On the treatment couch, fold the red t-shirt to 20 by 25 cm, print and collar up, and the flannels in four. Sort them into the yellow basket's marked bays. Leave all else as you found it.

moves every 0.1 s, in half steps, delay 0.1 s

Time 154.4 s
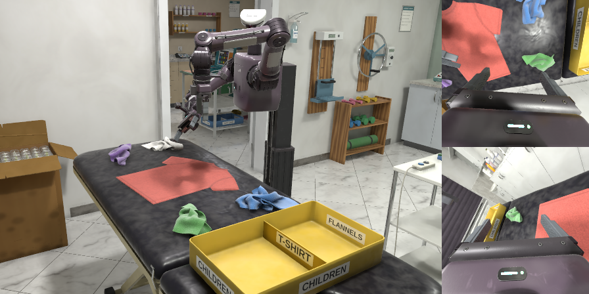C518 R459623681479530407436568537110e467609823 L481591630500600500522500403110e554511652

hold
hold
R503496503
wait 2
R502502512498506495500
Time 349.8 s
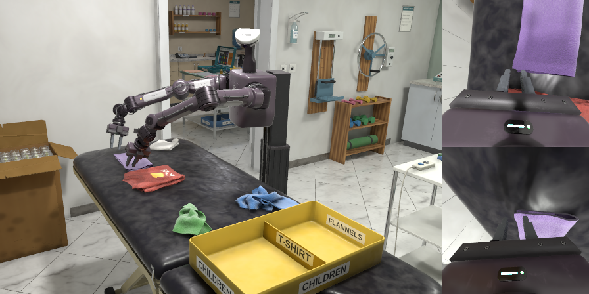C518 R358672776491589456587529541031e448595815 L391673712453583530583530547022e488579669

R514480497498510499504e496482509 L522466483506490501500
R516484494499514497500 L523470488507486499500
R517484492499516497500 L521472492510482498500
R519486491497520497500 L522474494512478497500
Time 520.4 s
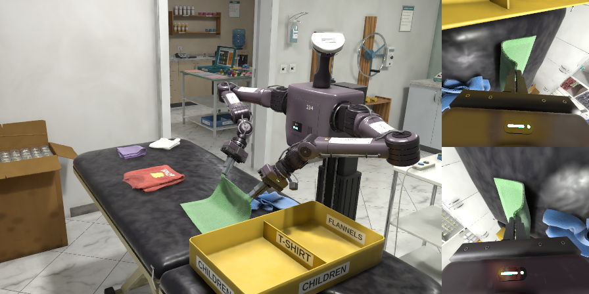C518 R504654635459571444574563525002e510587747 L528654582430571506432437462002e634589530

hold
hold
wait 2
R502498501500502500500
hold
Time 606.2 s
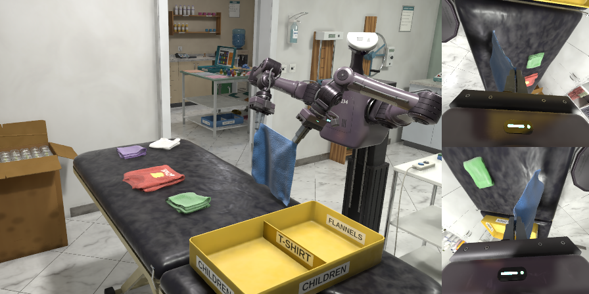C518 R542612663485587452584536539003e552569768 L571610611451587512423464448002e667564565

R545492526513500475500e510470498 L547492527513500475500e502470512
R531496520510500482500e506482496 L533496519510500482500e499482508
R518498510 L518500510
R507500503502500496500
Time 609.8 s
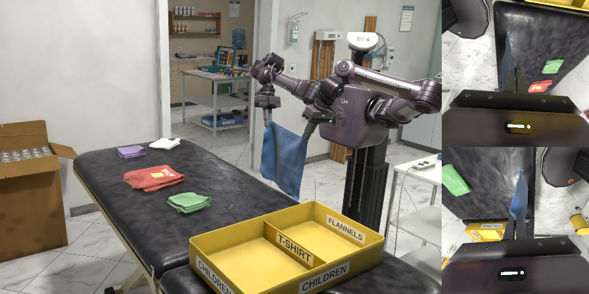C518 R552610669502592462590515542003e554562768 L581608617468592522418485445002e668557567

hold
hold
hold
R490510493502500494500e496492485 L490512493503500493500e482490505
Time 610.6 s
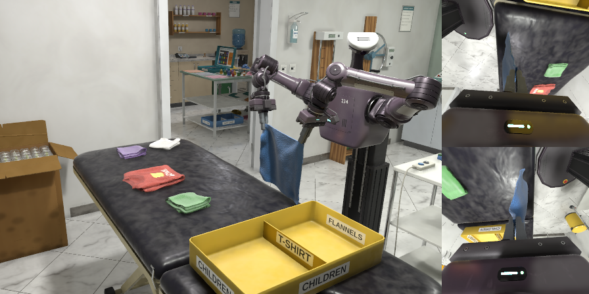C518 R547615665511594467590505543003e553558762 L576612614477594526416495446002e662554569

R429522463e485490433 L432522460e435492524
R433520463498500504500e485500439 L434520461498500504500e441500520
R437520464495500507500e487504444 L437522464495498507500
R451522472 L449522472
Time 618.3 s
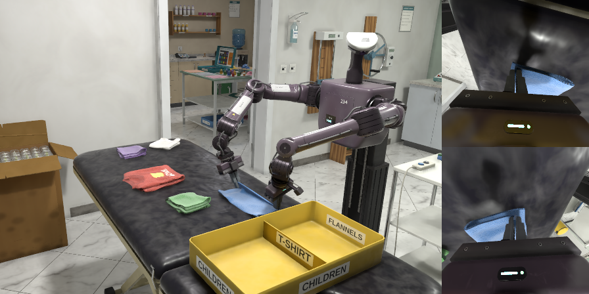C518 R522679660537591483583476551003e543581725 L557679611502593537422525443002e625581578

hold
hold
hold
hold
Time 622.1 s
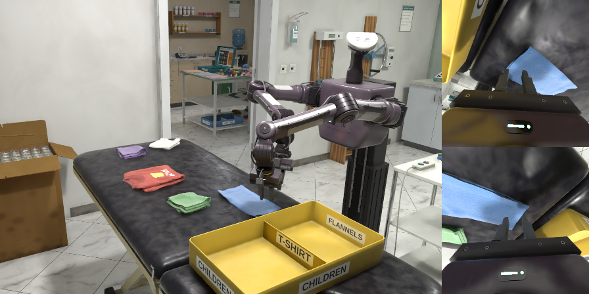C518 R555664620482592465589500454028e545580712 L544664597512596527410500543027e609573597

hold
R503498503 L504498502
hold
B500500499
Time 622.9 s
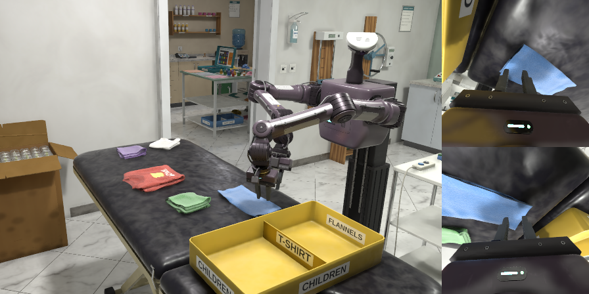C518 R552664623481592466587500450028e546580714 L540664600513596526411500546027e606573598

B511512442
B513514435
B514514430
B514514428
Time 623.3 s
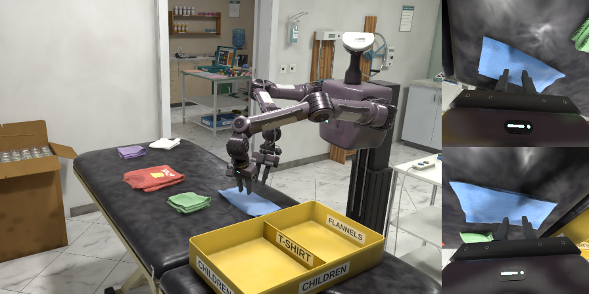C518 R538664636475592470576500435028e549580726 L523664616518596523421500562027e589573602

B513514430
B512513435
B511512442
B509510452
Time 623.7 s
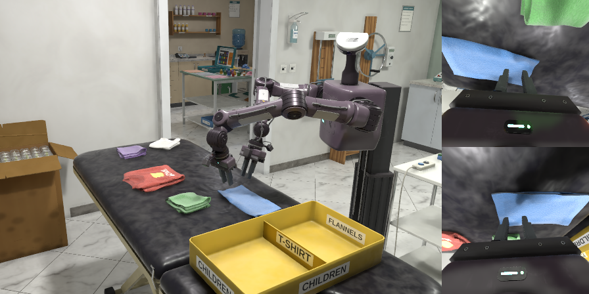C518 R527664655469592476561500421028e556580741 L507664639523596519436500577027e568573611

B507507464
B504504478
hold
hold
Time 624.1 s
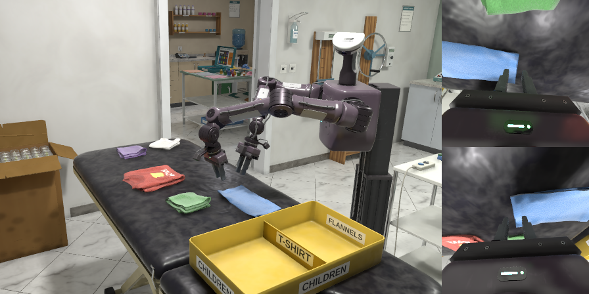C518 R522664664467592479553500415028e561580748 L501664650524596517444500583027e558573617

hold
hold
hold
hold
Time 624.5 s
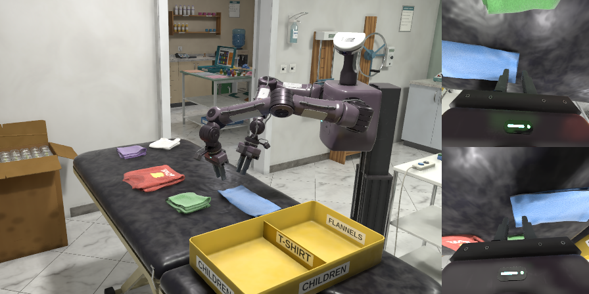C518 R523664664467592479553500416028e561580748 L502664650524596517443500582027e558573617

hold
hold
R504520502500498500500 L510518502
R502542501500494500503 L514540504500500500503
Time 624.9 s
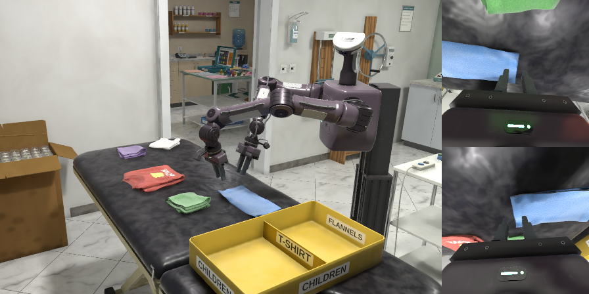C518 R523664664467592479554500416028e561580748 L502664650524596517443500582027e558573617

R502550501 L514552504
R503548499 L509550504
R503550499500498500500 L508548501
R502544501e499522491 L506544501
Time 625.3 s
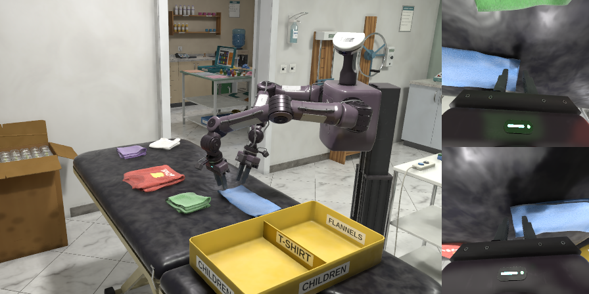C518 R523676664468592478556500417028e561586748 L504676651525595517444500583030e557579617

R504526502 L504526500
hold
R504500502
hold
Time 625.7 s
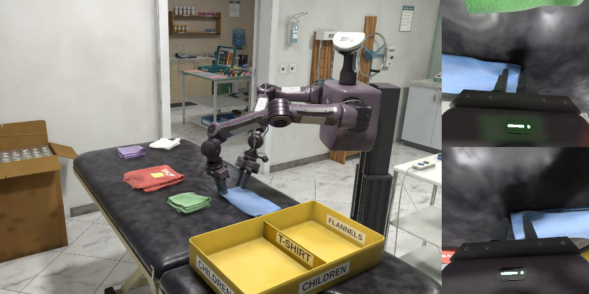C518 R523680664468592478556500417031e560589747 L504680651524595517443500583030e557583618

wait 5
L506498501
hold
hold
L504500500
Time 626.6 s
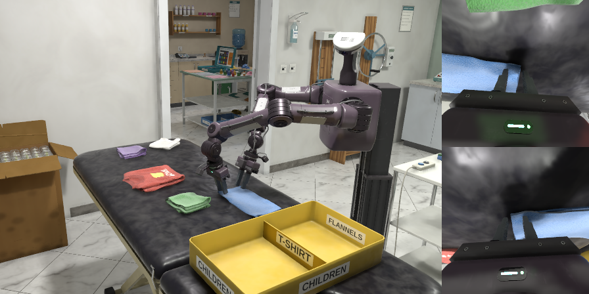C518 R523680664468592478556500417031e560589747 L504680651524596517443500582030e557583617

hold
R502502501 L504502500
L504502500
R502502501 L504502500
R502504501 L504502500
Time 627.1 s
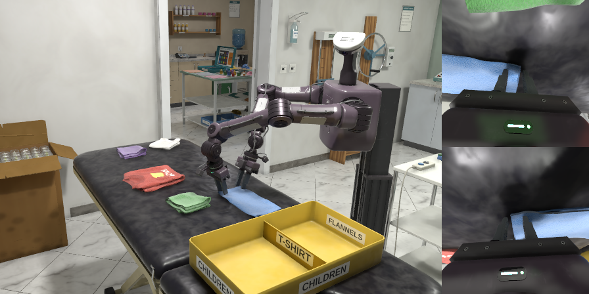C518 R523681664468592478556500417031e560589747 L504681651524596517443500582030e557583617

hold
L504502500
R502504501
L504502502
R502504501
L504502500
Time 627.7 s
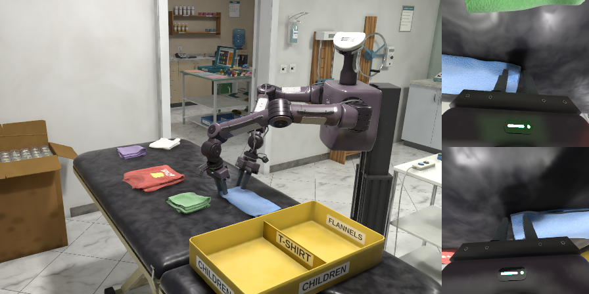C518 R523681664468592478556500417031e560589747 L504681651524596517443500582030e557584618

hold
hold
R502504501500500500500 L504502500498500499500
R502506501492500494500 L504506500490500493500
R502506501483500488500 L504506500485500489500
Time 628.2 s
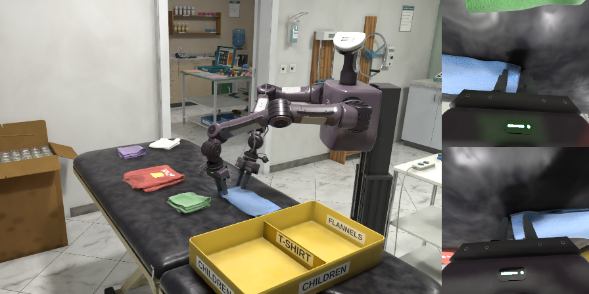C518 R523681664468592477556499417031e561589747 L504681651525596516444501583030e557584618

R501506503487500490500 L503502503490500493500
hold
R502504501500500500500
hold
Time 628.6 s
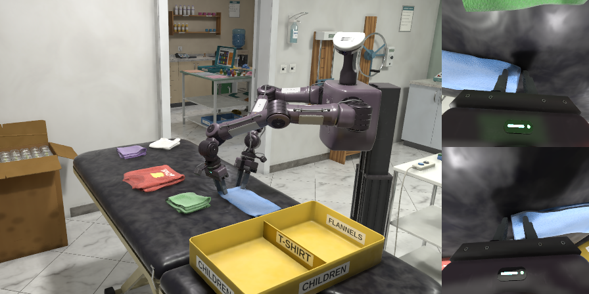C518 R523682664474591469556489418031e562591752 L504682651529595509444510582031e557587629

L504502500500500500500
R502504501500500500494 L504502500500500500495
hold
hold
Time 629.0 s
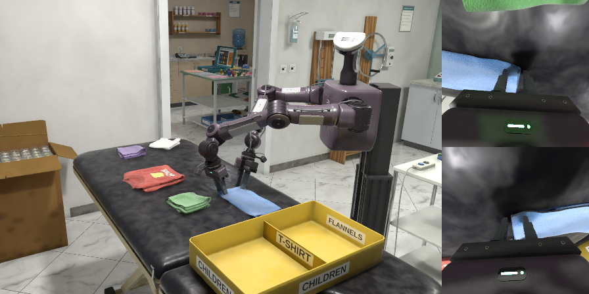C518 R523682664473591469556488418031e562592752 L504682651530595509444510582031e557587629

hold
R502502501 L504502500500500500497
hold
R502504501502500501495 L504504500500500500497
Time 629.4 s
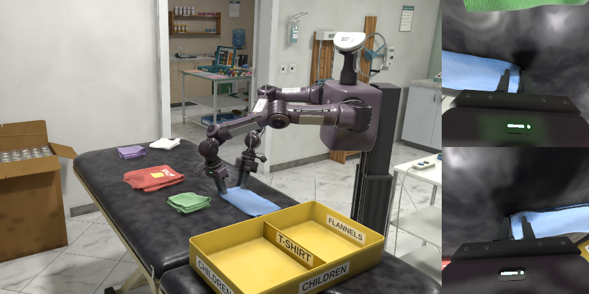C518 R523681664473591469556488418025e562592752 L504682651530595509444510582023e557587629

R503504499 L505504498
R503504497503500499494 L506502496502500501494
R504504495 L509502495
R507504494500500500492 L510504491500500500492
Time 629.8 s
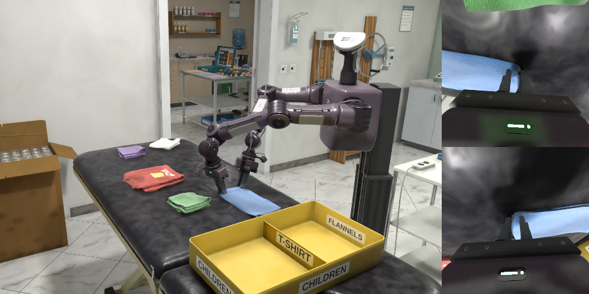C518 R523681664473591469556489418017e562591752 L504681651529595509444510582016e557587629

R507504494500500500492 L510504491500500500492
R507504494500500500495 L509504493500500500495
R508504492500498500495 L510506491
R508508492 L511504490
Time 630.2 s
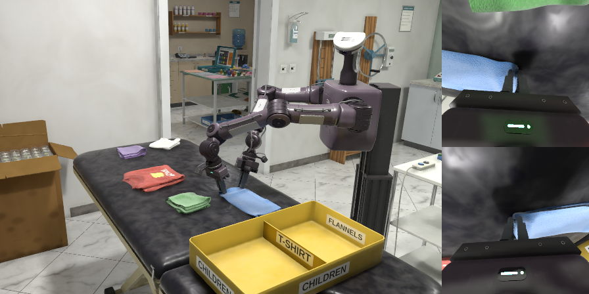C518 R524681663473591469556489418007e562592751 L505681650529595509444510582008e557586627

R508506492 L510504491
hold
hold
hold
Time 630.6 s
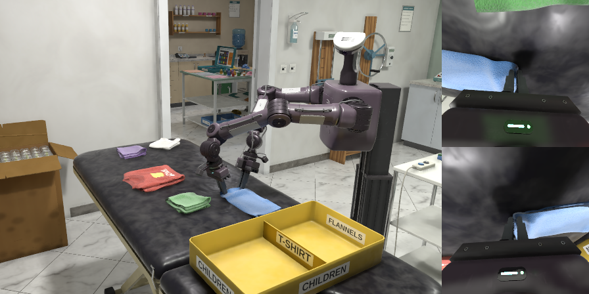C518 R524681662473591469556489418006e561592751 L505681649529595509444509582005e557585625

R506490496502500496500 L508486492498498499500
R511470490 L510466487494498499500
R515450480499500497500 L516442478492498499500
R521432472495500496500 L523428471491500496490
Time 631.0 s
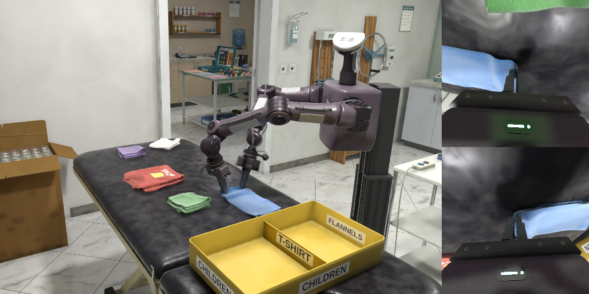C518 R525677660474592469556488418004e561590750 L506677647530595506443512581004e557582624

R527428464492500492500 L529428462492500494500
R530434456491500492500e496476483 L534436456490500493500e503480499
R534446447488500493500e496482479 L537446444489500491500e510460487
R537456440488500493500 L542458438489500491500
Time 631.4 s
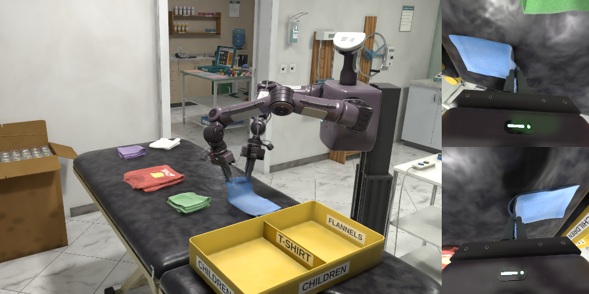C518 R531662651479591464555480419004e561585748 L511662639533594500444520580004e558572618

R542472433490500493500 L547470431488500493500
R545486430490500493500 L547486431488500493500
R545496430490500493500 L545498430491500492500
R542504433492500494500e496512453 L544504434492500494500e510488467
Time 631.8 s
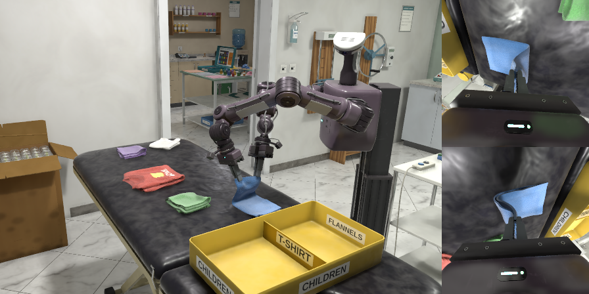C518 R540657636484589456554471421004e559585741 L521657623539592492445529578004e562562610

R538516442495500496500 L541514441493500497500e510492467
R534524451496500498500 L535524450
R525526463496500498500 L527528462497500497500
R519524476 L520524474
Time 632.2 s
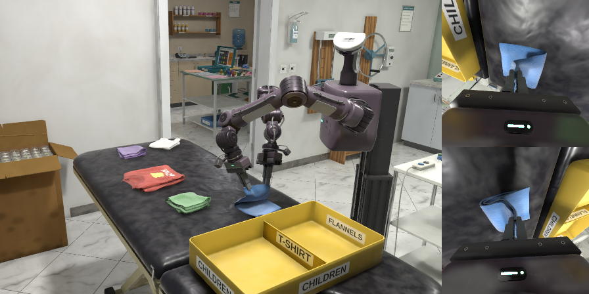C518 R547661624486587453553467422004e559589730 L528661611541591489446534577004e564560600

R511514490 L511514490
R505502498
hold
hold
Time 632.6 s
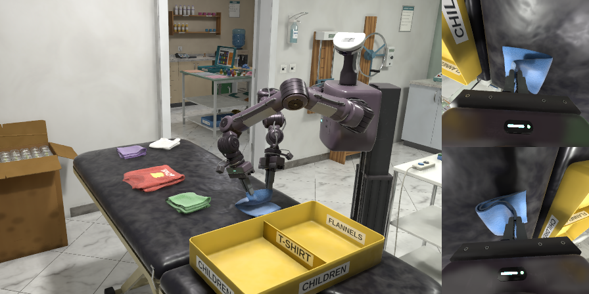C518 R549664621487587453553466422004e559591727 L530664608542590489446535577004e565561598

hold
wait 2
R500498504 L501498503
hold
hold
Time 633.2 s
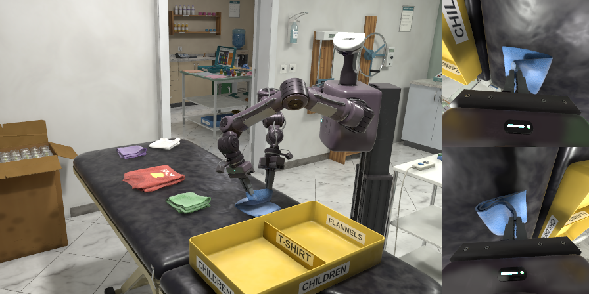C518 R549664621487587453553466422004e559591727 L530663608542590489446535577004e565561598

hold
hold
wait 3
R509506495499498502500 L509504493499498502500
R514514487499496502500 L518512484499496502500
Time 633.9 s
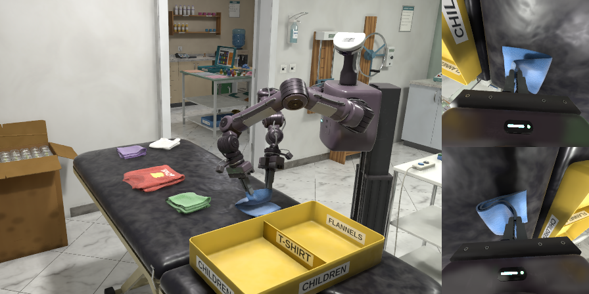C518 R549664621487587453553466422004e559591727 L530663608542590489446535577004e564561598

R520522478499496502500 L524520475502494501500
R521530476501496503500 L524528474502496501500
R519536480 L521536476501498503500
R516536483501498503500 L519538482503498503500
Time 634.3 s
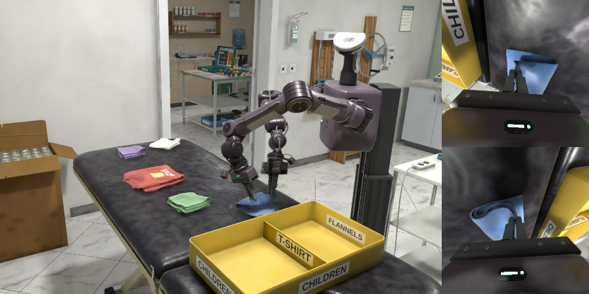C518 R552669617487587453556467424004e560594723 L534668603541591491444533576004e567563591

R510530491503500503500e504508476 L513530490503498503500e505530469
R508522497503500503500 L507520494503500503500
R504512500 L505512498501500503500
hold
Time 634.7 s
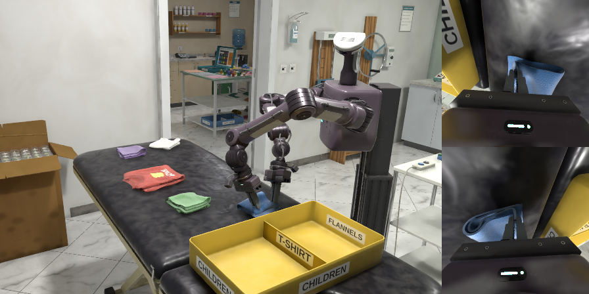C518 R554676614485588454557470423004e561596718 L536675600539592494442530576004e568568584

hold
hold
hold
R502500501502500501520 L503498499500500500520
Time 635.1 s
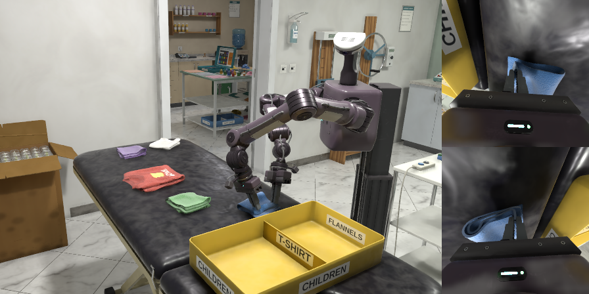C518 R554676614485588454557470423004e561597718 L536676600539592493442530576004e568568584

hold
hold
hold
L501500503
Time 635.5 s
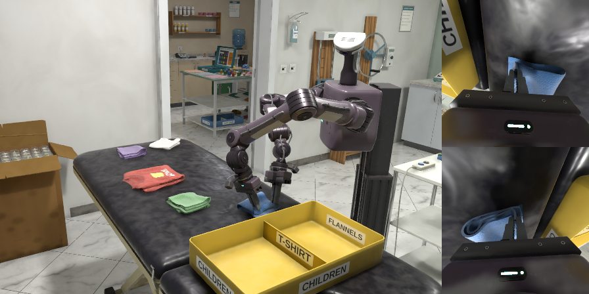C518 R555676614485588455557471423004e561596718 L536676600539592494442530576004e568568584

hold
hold
hold
hold
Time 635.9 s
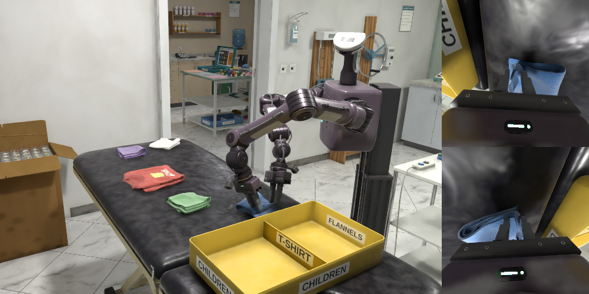C518 R554677614485588455557471423024e561596717 L536676600539592494442530576024e568568584

hold
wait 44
R507478509498500499500 L495476502
R511456520498500499503 L488454502500500500503
R500448535499502502500 L491448507501500503500
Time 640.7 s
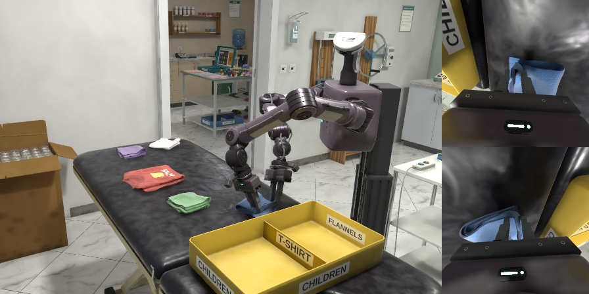C518 R555673615485588454557470423024e561596719 L535673600539592494442530576024e568567584

R487450546499504502504 L497450512499502502504
R471454562502506501500e493472556 L499456513498504506500
R461460577502510501500e496466566 L498462514499506508500
R455470585504512502500 L499470517499508508500
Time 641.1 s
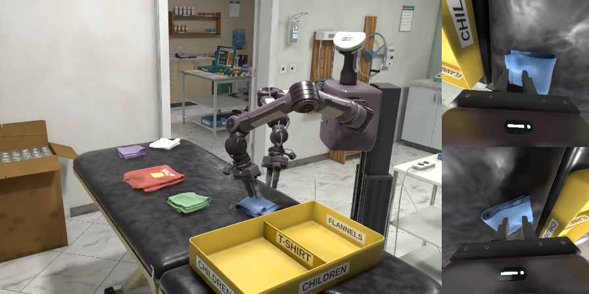C518 R550663626482588455554471421028e559590729 L534663602535593492443528577028e570561584

R453476589504512502503 L499476517499508508500
R450484585504512502500 L498484521498508510500
R452494582504512502500 L499492523498508510504
R451498575504512502500 L497494527498510510500
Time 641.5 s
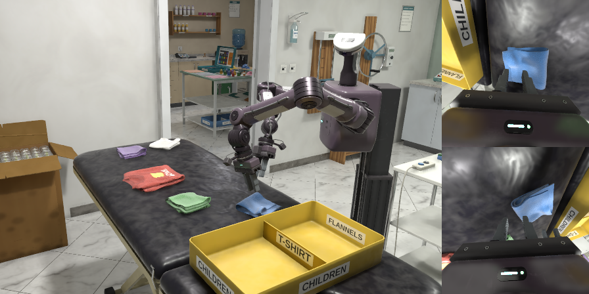C518 R539659645477589459547473416031e560586745 L533658606528595489446525580028e573558583

R445500572504510502504e513492547 L495494533498510510506
R441500572504510502500e511490540 L495496537497510512500
R439500572504512502500e514492539 L495496541496512514509
R438500569504512502500 L495498546496512514500
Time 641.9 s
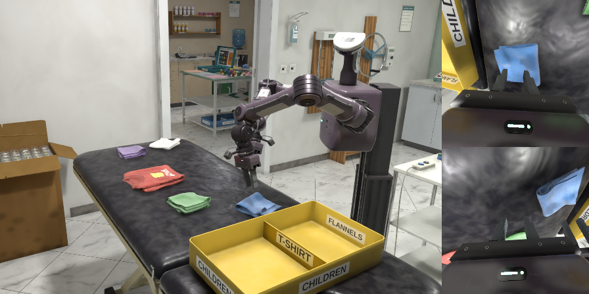C518 R527659661473589464540476411035e563585756 L531658613519597486450522584037e573556585

R434498567504512502504 L497498549498512514500
R433498565504510502500 L496498550498514514500
R432498562503510503500 L497496553498514514504
R433500560503512503500 L500498556496514515500
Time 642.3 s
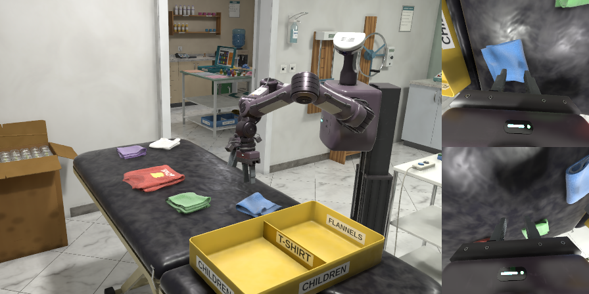C518 R511659675469590469532479408039e566584762 L530657624507598482457519588041e572554588

R433500558504512502505e500496500 L500500561497514516503e486492542
R430502557504512502500e497494492 L504504567497514516500
R428504552504512502500e495498487 L509508571497514518500
R427508549504512502500 L514512580497516518500
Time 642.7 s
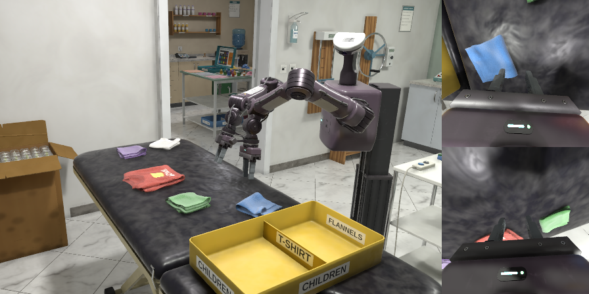C518 R496660688466590474524481405044e566583764 L529658638492598479464517592044e569552596

R426508546503512503504 L516514585497518518504
R429510544503512503500 L517514581497516518500
R437508536504510502500 L517512577497514516500
R450506526504508502500 L514510563499512513500
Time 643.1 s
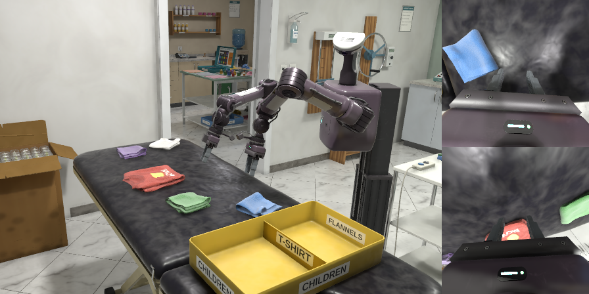C518 R479662698463590479516484403048e564585759 L532661656477595478474515595048e565553610

R463504519501506503500 L511508546500508511500
R483502510 L508504523499504506500
R497498501500502500503
L503498499
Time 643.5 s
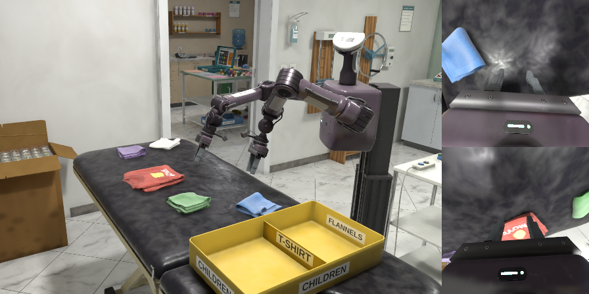C518 R472663702461590481513485402048e562586753 L534663665470593479478515596048e564555620

hold
hold
R504498500502500501503
hold
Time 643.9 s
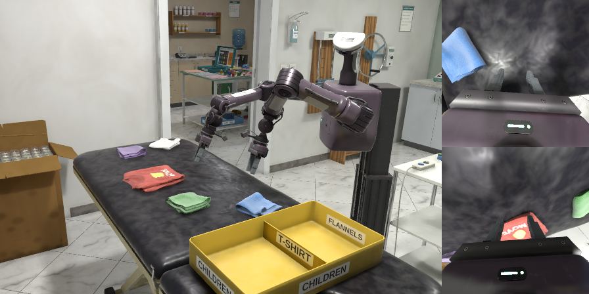C518 R472663702461590481512485402051e562586753 L534663664470593479478515596048e564555620

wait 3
L502500496
R503500497
hold
hold
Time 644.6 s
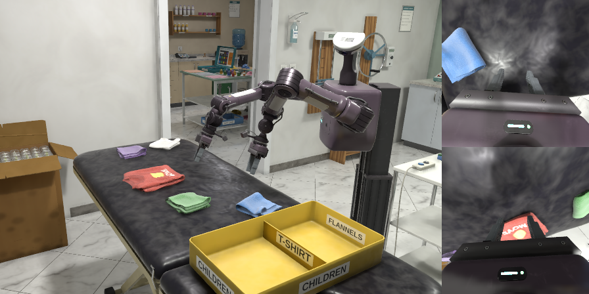C518 R472663702461590482512485402051e562586753 L534663664470593479478515596048e564555620

hold
B501499504
B504497515
B508494531
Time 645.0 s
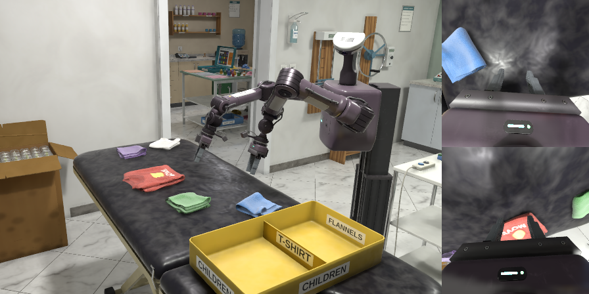C518 R472663700461590481513485402051e561586752 L534663663470593479477515596048e564555620

L499500497 B513491546
R501500498500500500500 B517489558
R501500498 B519487565
B519487568
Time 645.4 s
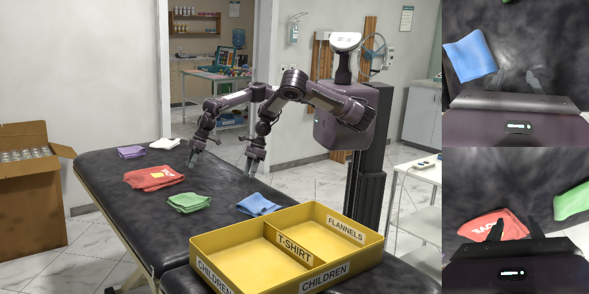C518 R464663677465590475528485405051e547586744 L531663650474593474463515592048e567555612

B518488567
B517489562
B515490553
B511492540
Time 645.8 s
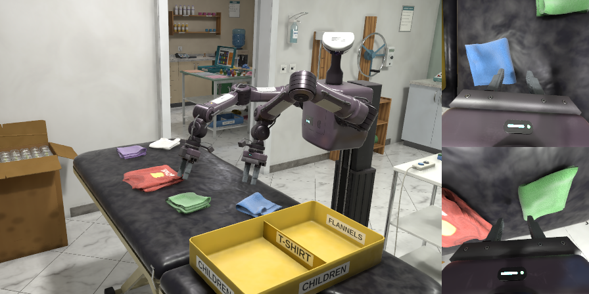C518 R459663645470590469546485412051e527586727 L530663632479593470445515583048e573555602

B506495524
hold
hold
hold
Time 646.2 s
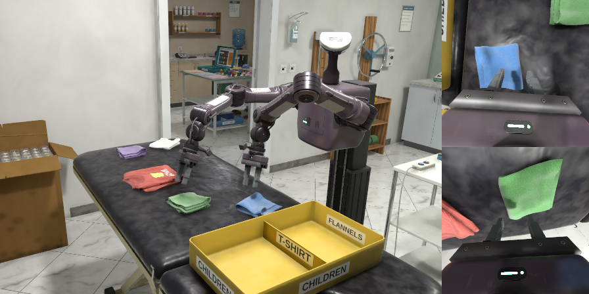C518 R459663635472590467551485415051e520586719 L530663627481593469440515579048e576555598

hold
hold
R503520499500496500500 L500520489500488500500
R506538502500492500500 L503540482500478500500
